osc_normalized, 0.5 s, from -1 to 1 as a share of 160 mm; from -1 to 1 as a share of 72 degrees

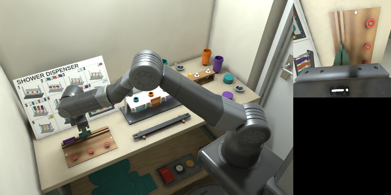R 543 489 51, 0 0 -100, -99 12 0, 3. Base. Camera -230 614 907, 63 -39 -67, -54 -84 -3

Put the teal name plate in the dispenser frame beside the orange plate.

[-0.030, -0.277, 0.380, 0.000, 0.000, 0.000, 1.00, 0.000, 0.000, 0.000]
